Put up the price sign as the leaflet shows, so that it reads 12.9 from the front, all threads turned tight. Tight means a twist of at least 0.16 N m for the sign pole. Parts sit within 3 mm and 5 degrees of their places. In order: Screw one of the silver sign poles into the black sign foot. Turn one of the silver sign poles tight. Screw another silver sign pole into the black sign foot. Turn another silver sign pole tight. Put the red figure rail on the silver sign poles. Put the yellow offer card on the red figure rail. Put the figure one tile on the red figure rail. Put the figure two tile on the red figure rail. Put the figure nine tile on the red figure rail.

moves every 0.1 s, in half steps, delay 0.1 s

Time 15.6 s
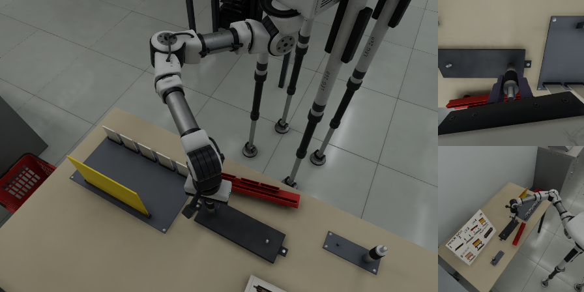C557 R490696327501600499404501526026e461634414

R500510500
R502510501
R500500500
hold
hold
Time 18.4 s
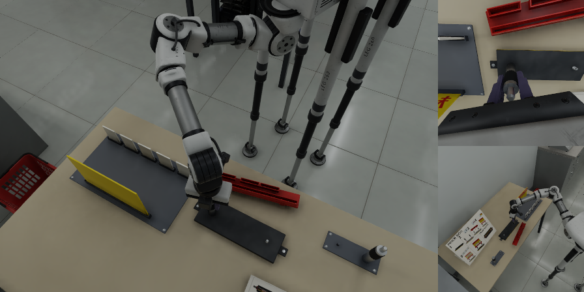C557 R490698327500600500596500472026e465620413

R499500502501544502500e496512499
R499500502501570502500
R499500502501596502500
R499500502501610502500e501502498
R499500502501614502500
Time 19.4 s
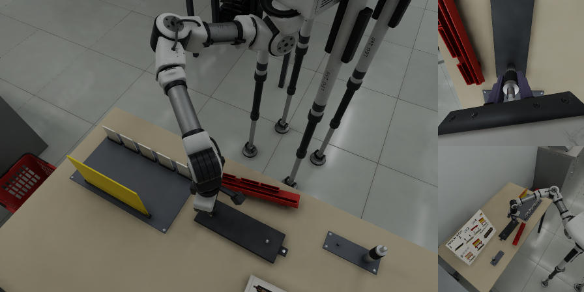C557 R490698327501600500465500406026e465620413

R500500500502552501500
R500500500502526501500
hold
hold
hold
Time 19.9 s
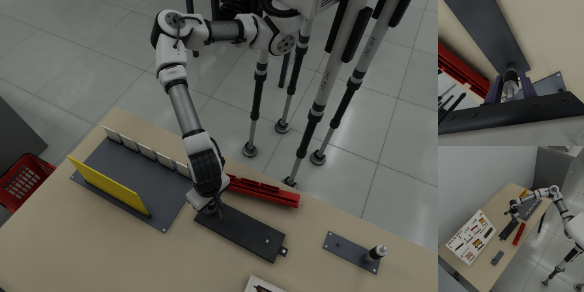C557 R490698327500600500428500431035e467617412

hold
R500500500500450500500
R500500500500400500500
R499500502501380498500
R500500500501378498500
R500500500500378500500
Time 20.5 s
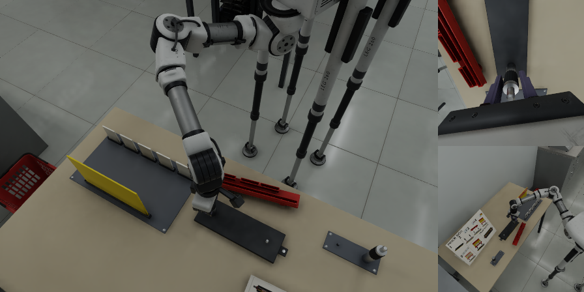C557 R490698328500600501478501402035e465621413

R500500500500380500500
R499500502500380500500
R500500500501378498500
R500502500501378498500
R501502498500380500500
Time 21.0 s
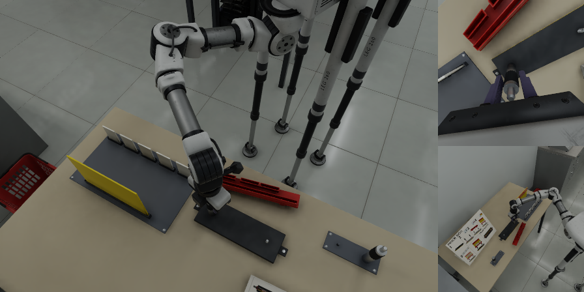C557 R490698328500600501578501438035e463627413

R500500500500380500500
R500500500501378498500
R500500500501378498500
R500500500500380500500
R500500500500380500500
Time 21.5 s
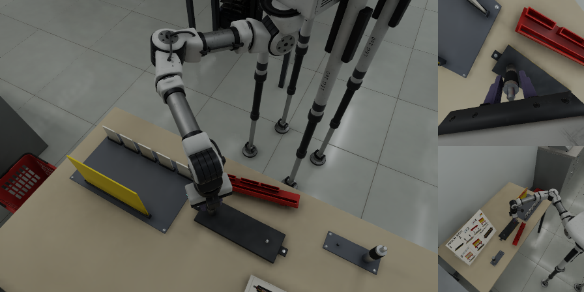C557 R490698327500600500590500544035e462632413

R500500500501378498500
R500500500501378498500
R500500500501380498500
R500500500500380500500
R500500500500378500500
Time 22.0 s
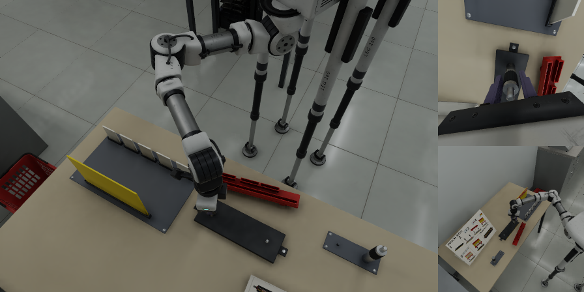C557 R490698328500600500500500600035e461635414

R502500501501378498500
R500500500501380498500
R500500500500380500500
R500500500500384500465
R500500500500412500500
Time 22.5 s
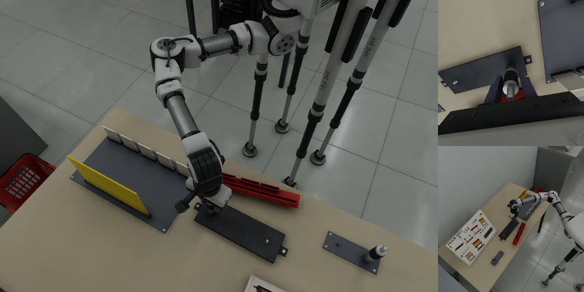C557 R490698328500600500410501544035e461638414

R500500500500446500500
R500500500500474500500
hold
hold
hold
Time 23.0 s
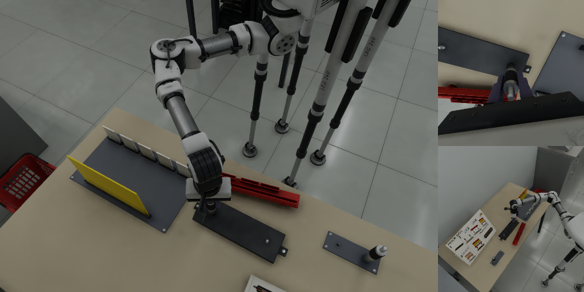C557 R490698328500600500400500498026e461639414

hold
R500502500500550500500
R500502500500600500500
R500502500500618500500e500500500
R500502500500620500500
R500502500500622500500
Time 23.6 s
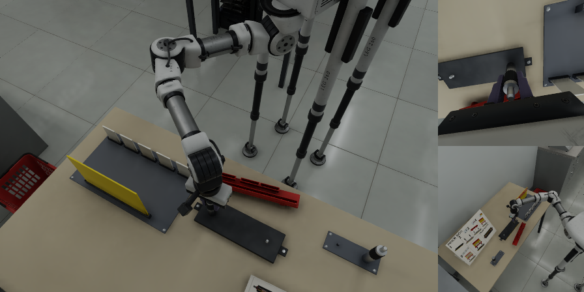C557 R490698328500600499415501553026e461639414

R500502500499622502500
R500502500499620502500
R500502500500620500500
R500502500501622502500
R500502500501622502500
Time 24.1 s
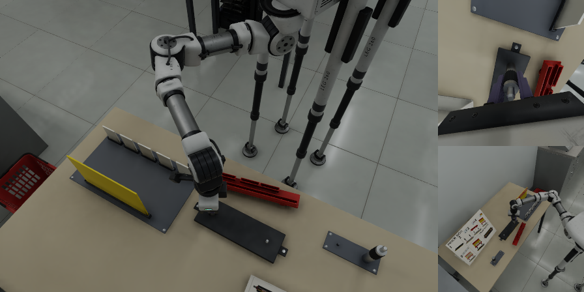C557 R490698327500600499511501599026e461636414

R499502502500622500500
R499502502502620501500
R499502502501620502500
R499502502501622502500
R499502502502622501500
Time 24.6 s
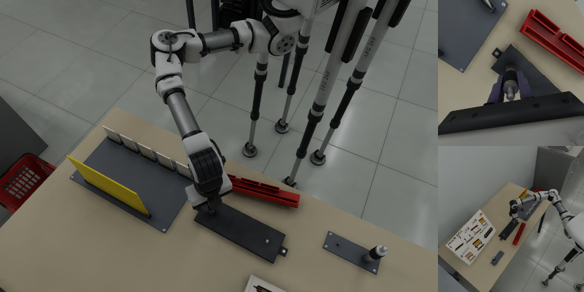C557 R490698327500600499594500534026e462632414

R499502502502622501500
R499502502501620502500
R501502502502620501500
R501502502502622501500
R501502502502622501500
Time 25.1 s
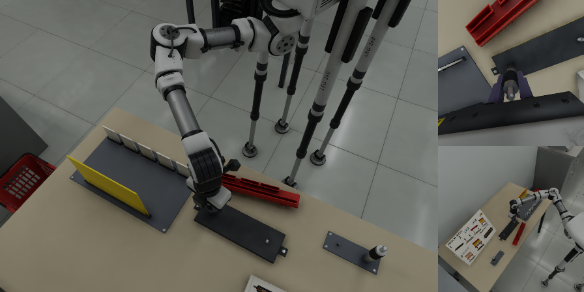C557 R490698327500600500571500430026e463627413

R501502502502620501500
R501502502502620501500
R502502501502622501500e507484498
R502500501502616501510
R502500501502586501509
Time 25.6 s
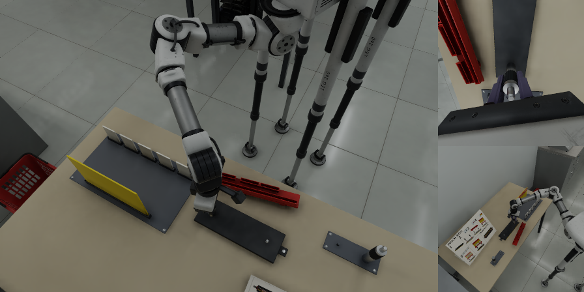C557 R490698327500600499467500406026e465621413

R500500500502554501500
R500500500502526501500
R500500500
hold
hold
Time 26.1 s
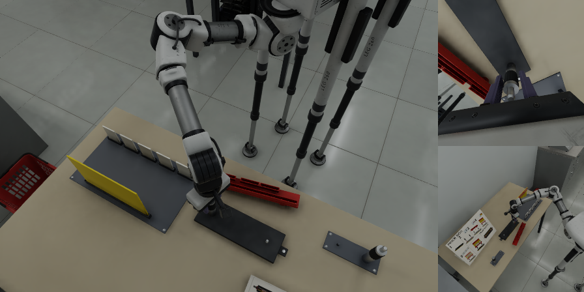C557 R490698328500600500428500430035e466619413

hold
hold
R500500500501450498500
R500500500501400498500
R500500500500380500500
R500500500500380500500
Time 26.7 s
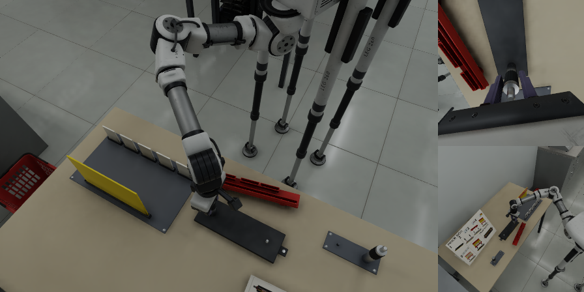C557 R490698328501600501468501405035e465621413

R500500500500380500500
R498502499500380500500
R500502500501378498500
R500500500501378498500
R500500500500378500500
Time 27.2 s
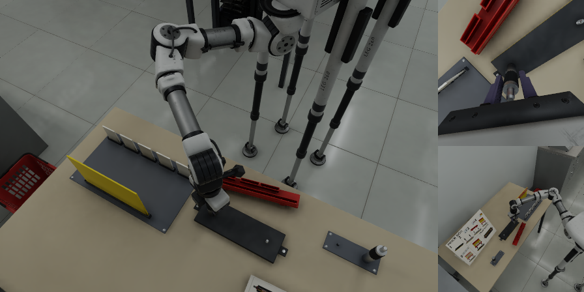C557 R490699328500600501571501430035e463627413

R500500500500380500500
R500500500501380498500
R500500500501378498500
R500500500500378500500
R500500500500380500500
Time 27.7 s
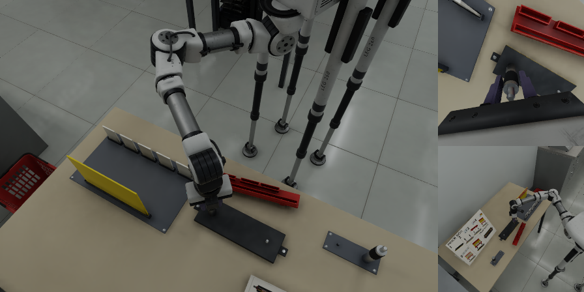C557 R490698328499600500594500534035e462632413

R500500500501380498500
R500500500501378498500
R500500500501378498500
R500500500500380500500
R501500498500380500500
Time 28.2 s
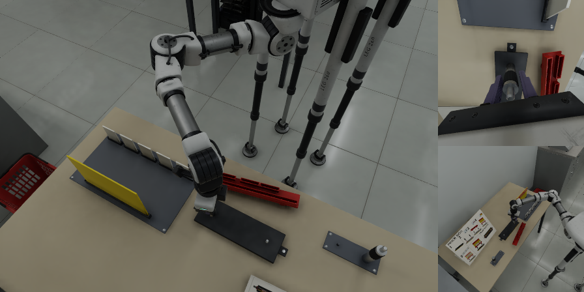C557 R490698328500600500510500599035e461635414

R500500500501378498500
R500502500501378498500
R500502500501380498500
R500500500500380500500
R500498500500384500465
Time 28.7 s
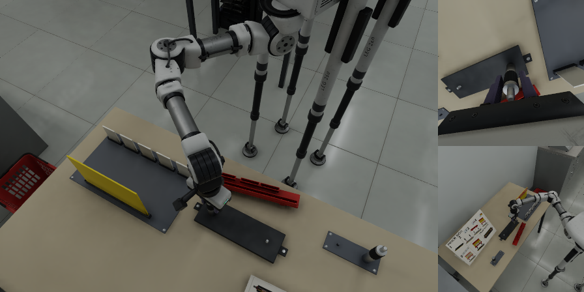C557 R490699327501600500415501553035e461639414

R502500501500412500500
R502502501500446500500
R500500500500474500500
hold
hold
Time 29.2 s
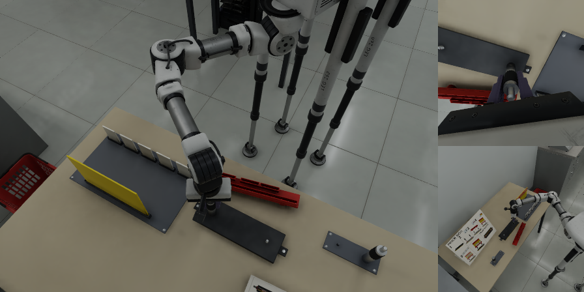C557 R490699328500600500400500498026e461640414

hold
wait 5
R502498501500550500500
R502498499500600500500
R500498500500620500500
R500498500500620500500
